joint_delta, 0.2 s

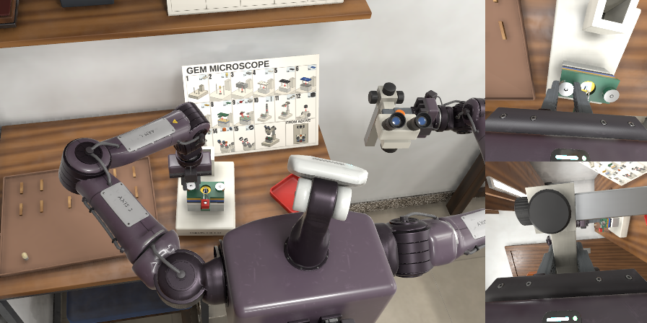R joints 40 79 -35 80 -65 79 119, 484 -348 346, 15 99 0, 0 0 -100, 30. L joints 106 37 -114 101 -73 10 150, 487 163 140, 0 0 -100, -5 -100 0, 23. Torso joints 829. Base. Camera -357 224 1404, 58 -14 -81, -17 -98 4

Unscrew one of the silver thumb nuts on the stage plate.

R489499516502494498499470 L484507519501486488666477 T502 B500500500
